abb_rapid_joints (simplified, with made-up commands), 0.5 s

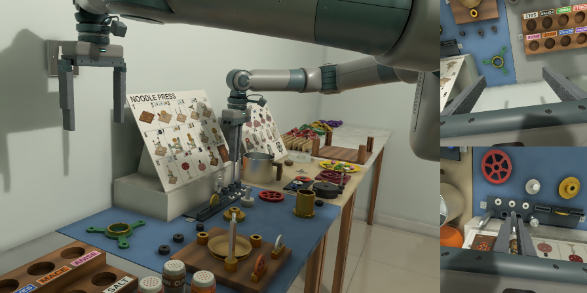R joints 74 44 -81 93 78 -88 50, 645 -291 143, 0 0 -100, 5 100 0, 13. L joints 97 28 -92 66 -85 93 -144, 753 225 313, 0 0 -100, 4 100 0, 128. Torso joints 791. Base. Camera 151 808 449, 44 -87 -22, -89 -46 5
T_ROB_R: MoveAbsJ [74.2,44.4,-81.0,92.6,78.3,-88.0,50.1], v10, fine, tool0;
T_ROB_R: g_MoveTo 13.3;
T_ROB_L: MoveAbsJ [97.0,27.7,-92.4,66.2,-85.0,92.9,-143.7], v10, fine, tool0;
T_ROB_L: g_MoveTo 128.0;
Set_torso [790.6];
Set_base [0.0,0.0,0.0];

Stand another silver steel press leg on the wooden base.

T_ROB_R: MoveAbsJ [73.6,36.0,-81.9,105.9,76.7,-91.9,71.3], v300, fine, tool0;
T_ROB_R: g_MoveTo 0.3;
Set_base [-0.1,0.1,0.0];
